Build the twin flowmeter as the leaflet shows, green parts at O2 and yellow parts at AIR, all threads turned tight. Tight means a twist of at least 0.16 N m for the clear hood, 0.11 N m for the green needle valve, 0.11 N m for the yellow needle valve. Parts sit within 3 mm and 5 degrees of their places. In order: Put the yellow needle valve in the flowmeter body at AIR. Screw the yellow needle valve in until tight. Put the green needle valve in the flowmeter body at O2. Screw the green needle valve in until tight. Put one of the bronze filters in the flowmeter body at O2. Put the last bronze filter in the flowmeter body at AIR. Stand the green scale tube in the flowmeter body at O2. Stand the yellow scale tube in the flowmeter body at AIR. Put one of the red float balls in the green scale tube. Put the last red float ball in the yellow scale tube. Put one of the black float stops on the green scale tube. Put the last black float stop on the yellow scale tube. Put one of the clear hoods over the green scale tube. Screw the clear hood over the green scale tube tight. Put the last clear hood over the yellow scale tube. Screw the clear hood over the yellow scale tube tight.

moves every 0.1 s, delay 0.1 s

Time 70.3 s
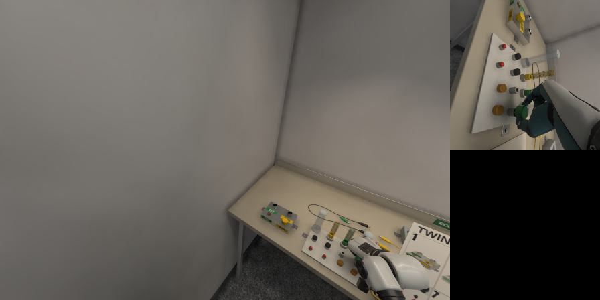C529 R624665336545588513472500596012t515528624i516566625m506544564r491541557l479540552e586628232

R487469509500497500500m500501498r499501499l500501499
R475471518500494500500
R464477525500492500500
R457482531500491500500t502513496r500502499l500501500
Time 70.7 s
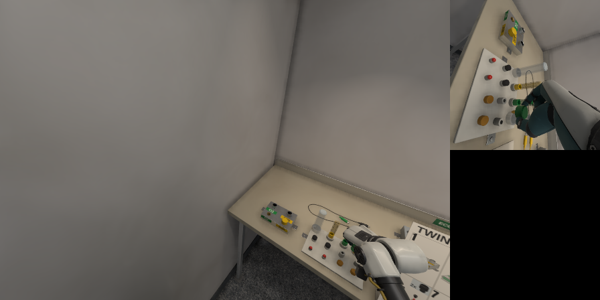C529 R615654343544588516465500594012t515528624i516566625m506545562r490542556l478541551e582629240

R454487533500490500500
R454491533500489500500
R455495533500488500500
R455496533500488500500
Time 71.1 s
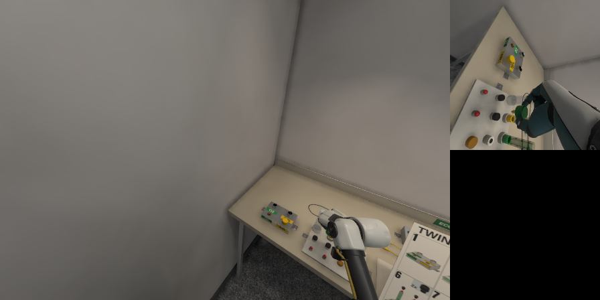C529 R596650357541588523450500587012t516529624i516566625m506545562r490543556l478542551e567632256

R455497532500488500500
R454498532500487500500
R454500532500488500500
R454502533500488500500
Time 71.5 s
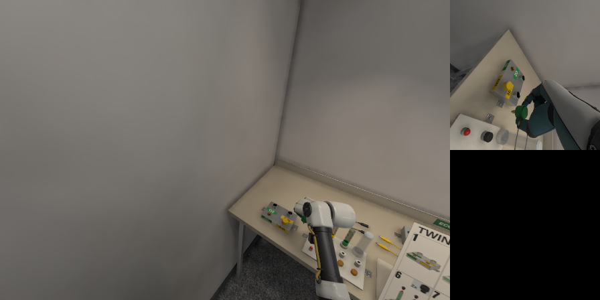C529 R577650372536588530435501576012t516529624i516566625m506545562r490543556l478542551e552628270

R454504532501489500500
R455506532501490501500
R458509529500491501500
R464512525500492500500
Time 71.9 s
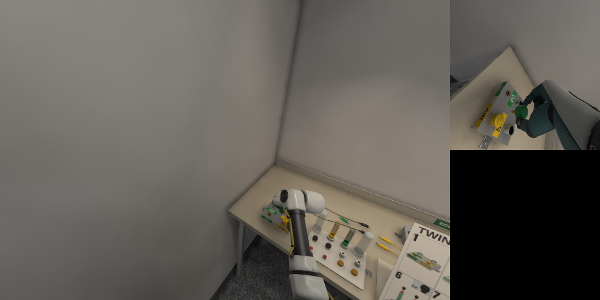C529 R559654386531589535425500566012t516529624i516566625m506545562r490543556l478542551e542621280

R474514517501494500500
R485513509501497500500
R495508502
R498503499
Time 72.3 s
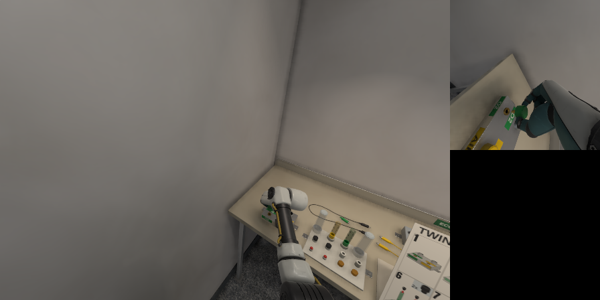C529 R552659391529588537421500562012t516529624i516566625m506545562r490543556l478542551e540617284

hold
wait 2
R499499499
R500500498
R501502497
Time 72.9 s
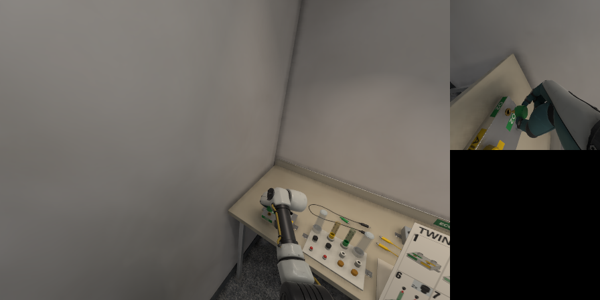C529 R552660391529588537421500562012t516529624i516566625m506545562r490543556l478542551e540618284

R500503498
R499503499
R499503499
R499503499
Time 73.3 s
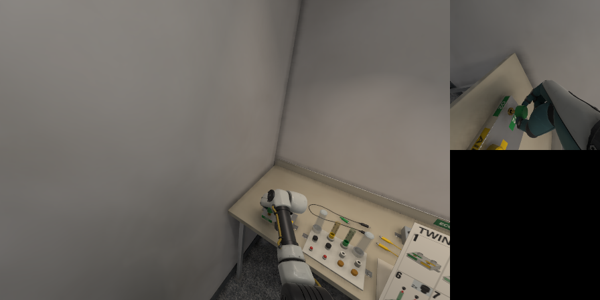C529 R552662390529588537421500562012t516529624i516566625m506545562r490543556l478542551e540618283

R499504499
R499504499
R499504499
R499504499
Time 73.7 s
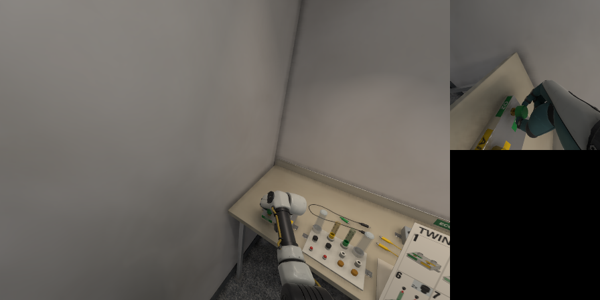C529 R552664390529588537421500562012t516529624i516566625m506545562r490543556l478542551e540618283

R499504499
R499503499
hold
hold
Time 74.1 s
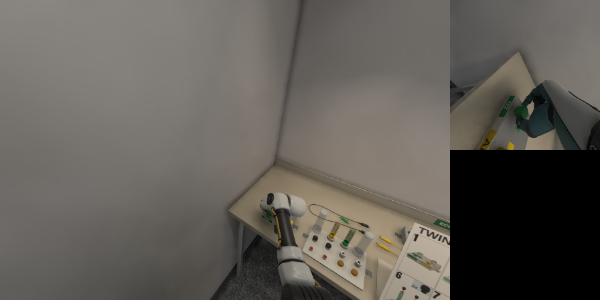C529 R552666391529588537421500562012t516529624i515566625m506545562r490543556l478542551e540618283

hold
Rt501509498i501490497
Rt500503499i500496499
Rt500499500i500501500
Rt500497500i500503500
Rt501496500i501505500
hold
Rt500497500i500503500m500499503r500498502l500499502
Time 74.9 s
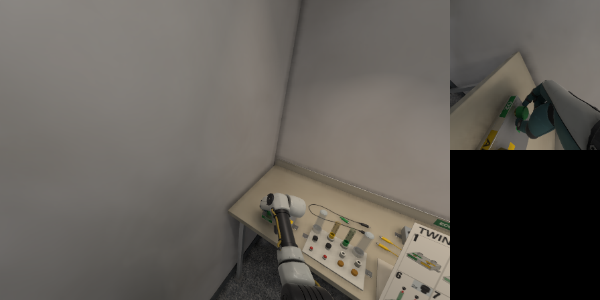C529 R552667390529588537421500562018t516524624i515570625m506545562r490543556l478542551e540618283

Rm500498507r500497504l501498503
Rt499498500m500499508r500498507l501498505
R500498499499501501500m500499507
R500497500499503502500m500500505r500500503
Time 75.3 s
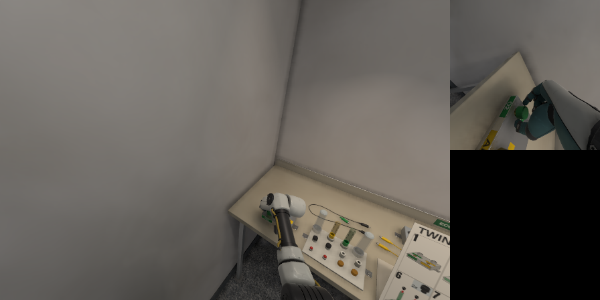C529 R552667390529589537421500562021t516522624i515572625m506543570r490541561l479540555e540618284

R499497500498506504500m500500502r500500502l500500502
R499498500496508505500m500500502r500500502
R499497501495511507500r500500502l500500502
R499497502494513509500r500500502l500500502
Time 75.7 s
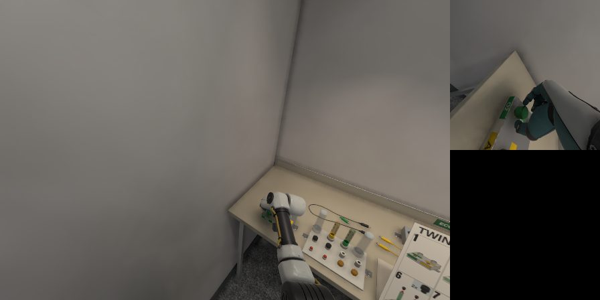C529 R552666391526592530428498569021t515522624i515572625m506543573r490541564l478539558e540616285

R500497502494514510500
R501497501493515509500
R500497501493515509500
R499497501494514509500
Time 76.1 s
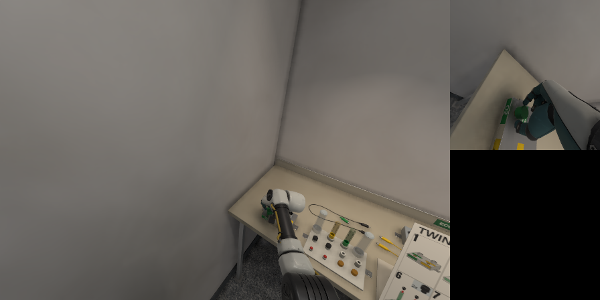C529 R553666391518597516444496583021t515522624i515572625m506543574r490541566l478539559e541613288

R500498501494514509500
R501497501494514509500
R501497501494513508500
R500498500495510507500
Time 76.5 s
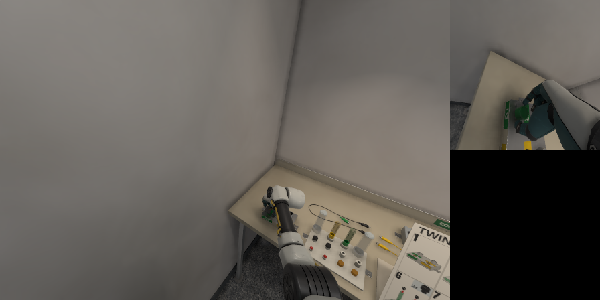C529 R553666391506600505463498593021t515522624i515572625m506543574r490541566l478539559e542609291

R499498500497507505500
R499498500498504503500
R499498499499502501500
hold
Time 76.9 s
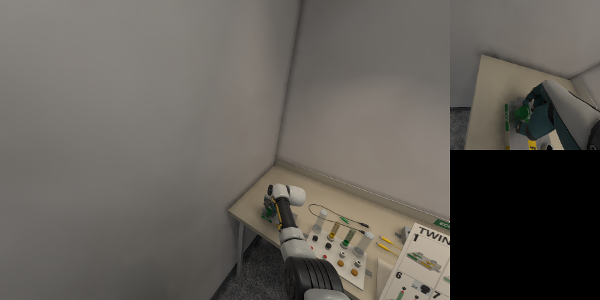C529 R553666392500600500472500596021t515522624i515572625m506543574r490541566l478539559e543607293

hold
hold
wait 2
R498498498
hold
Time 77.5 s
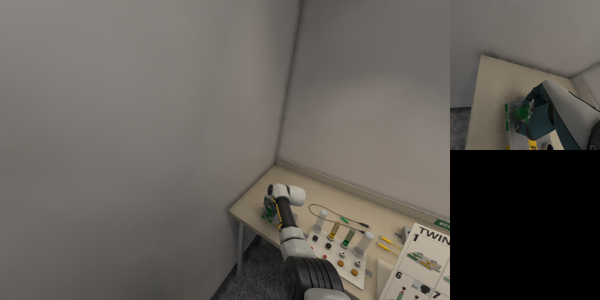C529 R552666391500600500472500596021t515522624i515572625m506543574r490541566l478539559e543607292

hold
hold
R499498499t500504500i500495500
hold
hold
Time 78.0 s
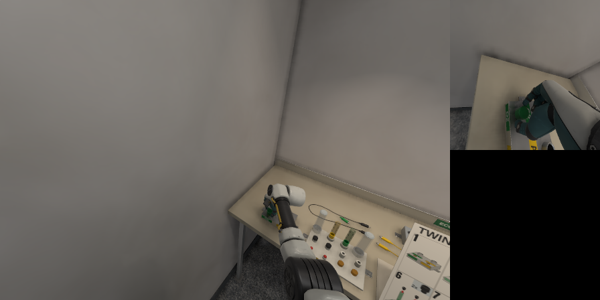C529 R552666391500600500472500596017t515524624i515569625m506543574r490541566l478539559e543608292

Rt500503500i500495500
Ri500495500
Rt499500500i500495500
Rt500501500i500497499
Rt500507499i501493498m500501498r500500498l501500499
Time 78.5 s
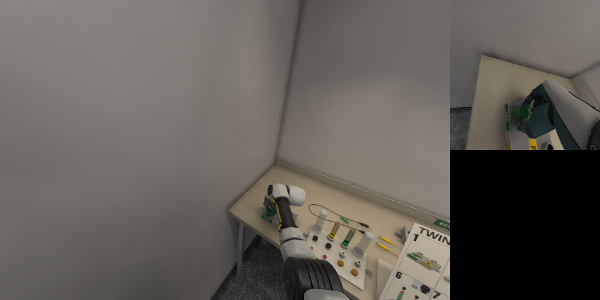C529 R552666391500600500472500596014t515525624i515565626m506543574r490541566l478539559e543608292

Rt501513497i502488496m500500497r500500497l501500497
Rt501513497i502488496m500500497
Rt501513497i502487496m500500497r500500497l501500497
Rm500500497r500500497
Rm500500497l500500498
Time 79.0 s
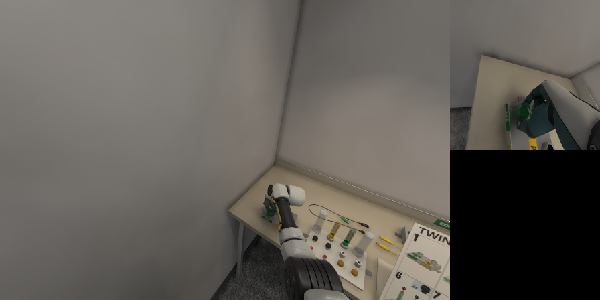C529 R552666391500600500472500596012t516527624i516564625m507544569r490540562l479539556e543608292

Rm500500497r500500497l500500498
hold
Rm500500497r500501497l500501498
hold
hold
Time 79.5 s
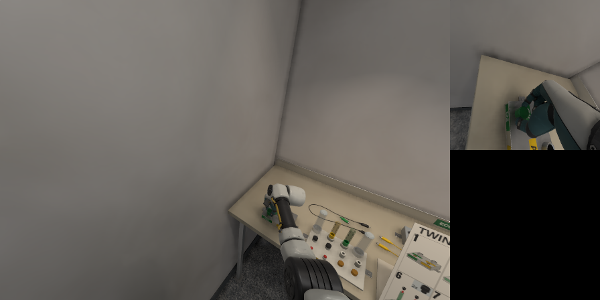C529 R552666391500600500472500596012t516527624i516564625m507544566r490541558l479540553e543608292

Rm500501498r499501498l500501499
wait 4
Rt501507498i501493498m500500501r500500501l500500501
Rt500496500i500504500m500500502r500499502l500500502
Rt498495500i502505500m500500503r500499503l500499502
Rt493497500i507503500m500500503l501499502
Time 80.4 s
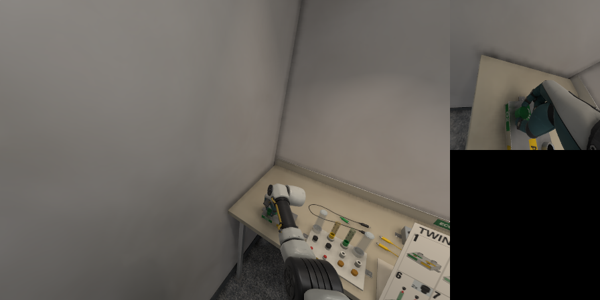C529 R552666391500600500472500596015t516525624i516566625m507544565r490541558l478541553e543608292

Rt487502500i513498500r500500502
Rt485507500i514493500m500500502l501500502
Rt489509500i509492500r500500501
Rt499510500i501490499m500500502r500500501
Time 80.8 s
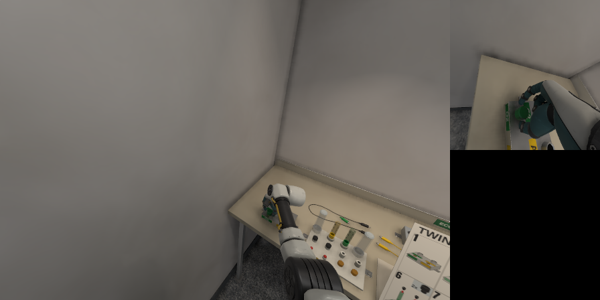C529 R552666391500600500472500596012t501527624i531564625m507544567r490541560l478540555e543608292

Rt507513499i494487497r500500501
Rt512514498i492486495l500500501
Rt512508500i494491497r500500501
Rt512507499
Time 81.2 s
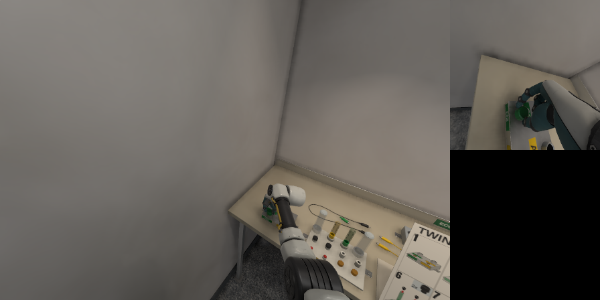C529 R552666391500600500472500596001t501535624i529556625m507544569r490541561l478540556e543608292

Rt513508498i494491496m500500501
Rt513509497i493491495
Rt513510497i492491495
Rt514512496i493490495
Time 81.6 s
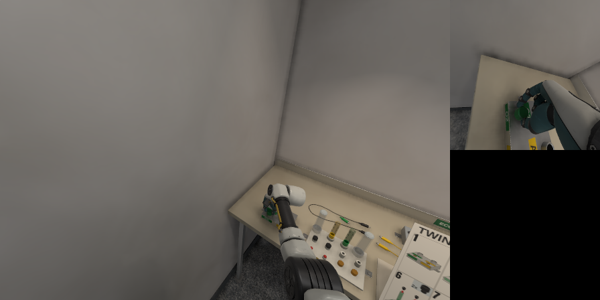C529 R552666391500600500472500596007t505530624i526560625m507544570r490541562l478540556e543607292

Rt513513496i494488496
Rt512515495i496487495
hold
Rt504499500i498501500
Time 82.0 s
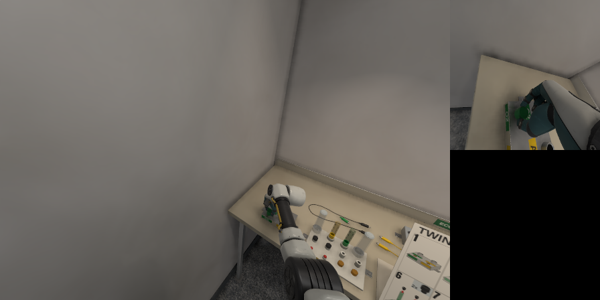C529 R552666391500600500472500596012t514527625i517564625m507544570r490541562l478540556e543608292

Rt502496500i498504500
Rt501496500i499504500
Rt496497500i504503500
Rt489501500i511499500
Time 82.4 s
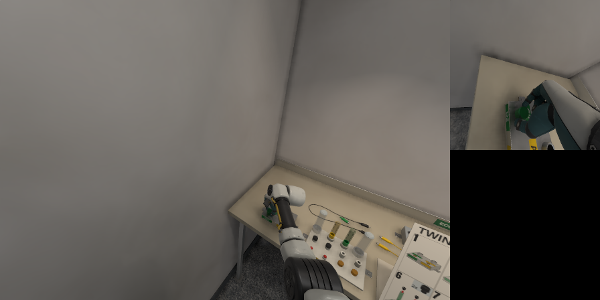C529 R552666391500600500472500596018t517523625i515568625m507545570r490541562l478540556e543608292

Rt484505500i516495500
Rt485508500i513492500
Rt494509499i506491499
Rt504512499i497488498
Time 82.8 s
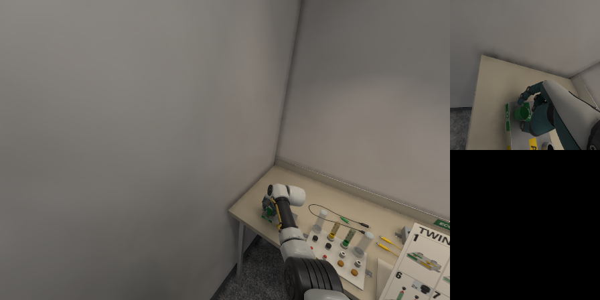C529 R552666391500600500472500596010t499528625i532562625m507544570r490541562l478540556e543608292

Rt511514498i492486496
Rt513510499r500500501
Ri493491496
Rt513509499
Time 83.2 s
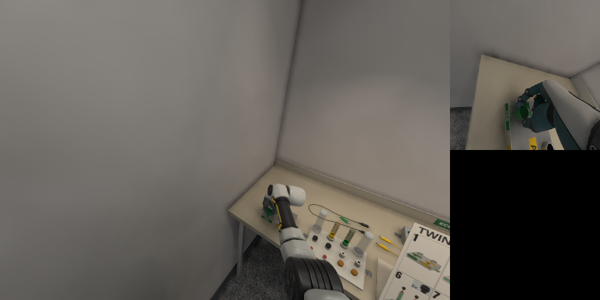C529 R552666391500600500472500596004t502532624i529557625m507544570r490541562l478540556e543608292

Rt513510498i493491496
Rt513512496i493490495
Rt513513496i493490495
Rt513514495i494489495
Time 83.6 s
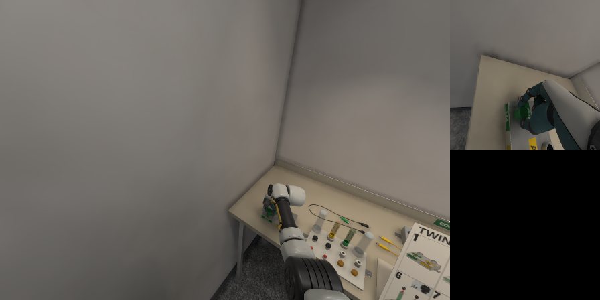C529 R552666391500600500472500596010t507528625i524561625m507544570r490541563l478540556e543608292

Rt512515495i495487495
Rt510516495
Rt504501500i497501500
Rt502498500i499503500
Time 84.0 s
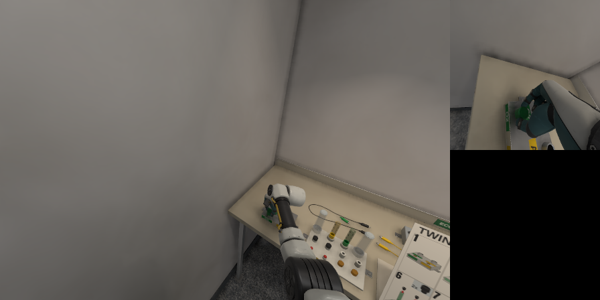C529 R552666391500600500472500596013t516526624i516564625m507544570r490541563l478540556e543608292

Rt501496500i499505500
Rt499497500i502503500
Rt491499500i508501500
Rt485504500i514496500
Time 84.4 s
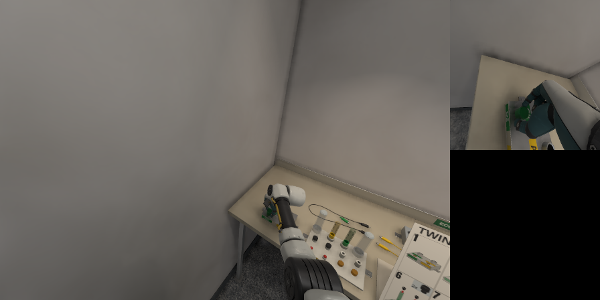C529 R552666391500600500472500596019t516523625i516568625m507545570r490541563l478540556e543608292

Rt484508500i515493500
Rt490509499i509492499
Rt500511499i500490498
Rt509513499i494487497
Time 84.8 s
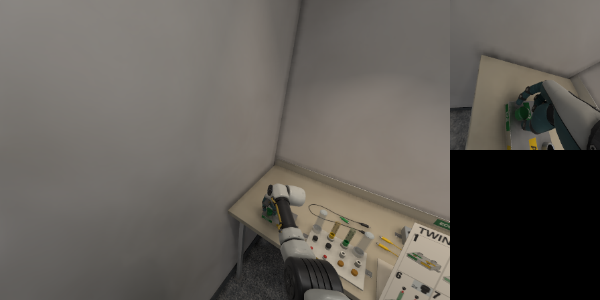C529 R552666391500600500472500596007t499530624i532561625m507545570r490541563l478540556e543608292

Rt512514498i492486496
Rt513509499i494490497
Ri494491496
Rt513509498i493491496
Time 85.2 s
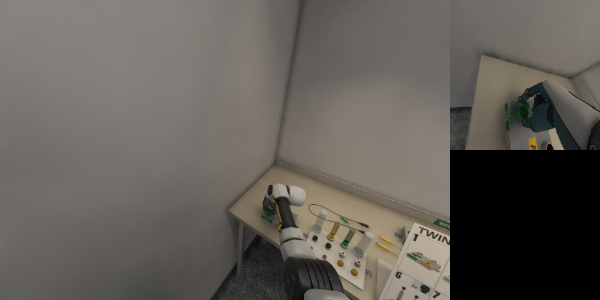C529 R552666391500600500472500596004t502532625i529557625m507545570r490541563l478540556e543608292

Rt513511497i492491495
Rt514512496
Rt513514496i493489495
Rt513515495
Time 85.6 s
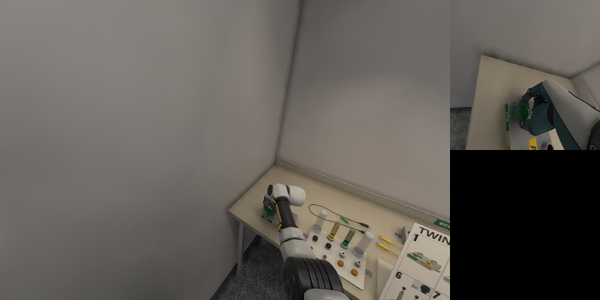C529 R552666391500600500472500596010t508528625i523561625m507545570r490541563l478540556e543608292

Ri496487495
Rt509517495i498486496
Rt503499499i497502500
Rt502496499i499505500
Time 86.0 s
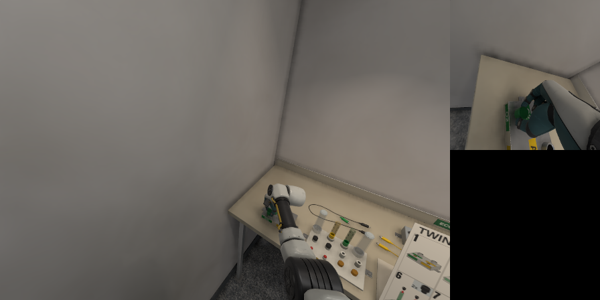C529 R552666391500600500472500596013t517527625i515564625m507544570r490541563l478540556e543608292

Rt499496500
Rt493497500i505502500
Rt487502500i512498500
Rt484506500i516494500
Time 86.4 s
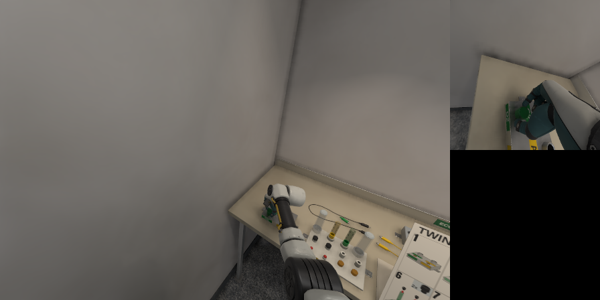C529 R552666391500600500472500596019t513523624i518568625m507545570r490541563l478540556e543608292

Rt487509500i512492500
Rt496510500i504491499
Rt506513499i496488497
Rt511514499i492486496
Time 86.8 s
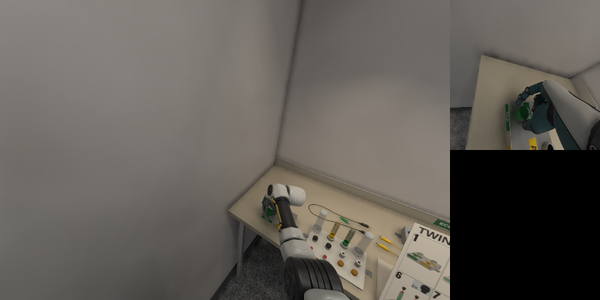C529 R552666391500600500472500596005t499531624i531559625m507545570r490541563l478540556e543608292

Rt513510499i493490497
hold
Rt512508498i493491496
Rt512509497
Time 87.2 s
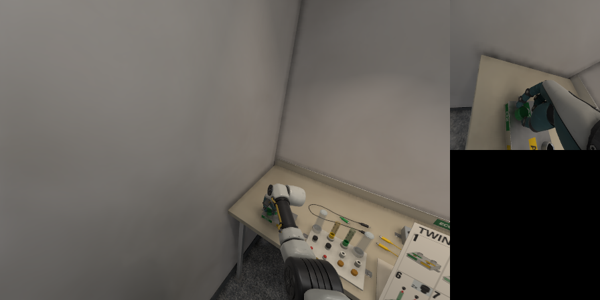C529 R552666391500600500472500596004t503532625i528557625m507545570r490541563l478540556e543607292

Rt513511497i493491495
Rt513513496i494490495
Rt513514496i494489495
Rt511515495i495487495
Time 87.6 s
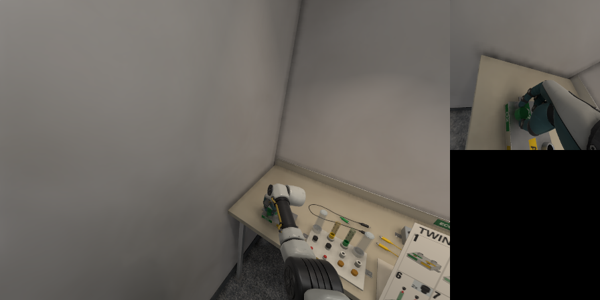C529 R552666391500600500472500596011t510528625i522562625m507545570r490541563l478540556e543608292

Rt509516495
Rt503500499i497501500
Rt502497499i499504500
Rt500496500i499505500
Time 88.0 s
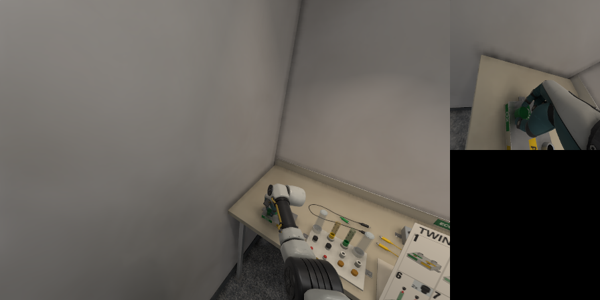C529 R552666391500600500472500596014t517526624i515565625m507545570r490541563l478540556e543608292

Rt497497500i503503500
Rt489500500i509500500
Rt484504500i515495500
Rt484508500i514492500
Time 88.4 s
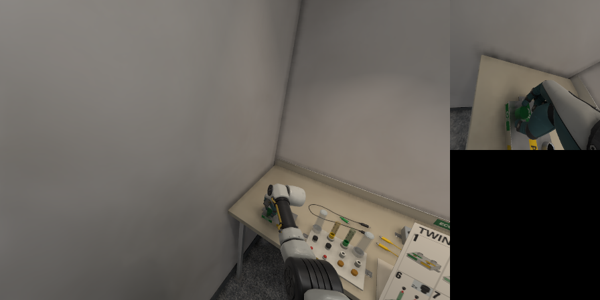C529 R552666391500600500472500596018t510523624i521568625m507545570r490541563l478540556e543608292

Rt493509500i508492500
Rt503511499i499489498
Rt510514498i493486496
Rt511514498i492487495
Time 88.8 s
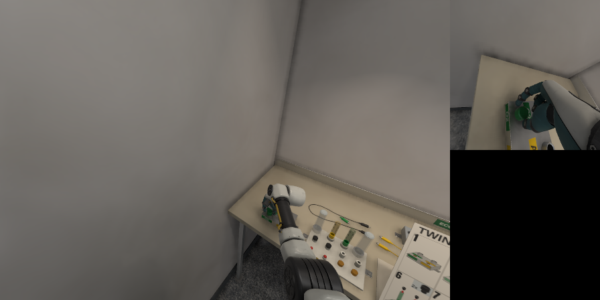C529 R552666391500600500472500596004t500532624i531557625m507545570r490541563l478540556e543608292

Rt512509499i493491496
Rt512509499
Rt513510498i493491496
Rt514511497
